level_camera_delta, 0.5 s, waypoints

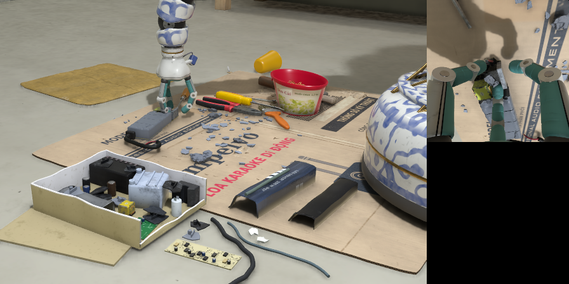R -96 516 1600, 2 100 6, 44 5 -90, 38, tips 0 -27 147, 23 13 146, -24 14 147. Camera 549, 1 36 93, 100 -2 0

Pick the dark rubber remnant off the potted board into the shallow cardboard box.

R495499499495487502502t500499499i499500500m498502500
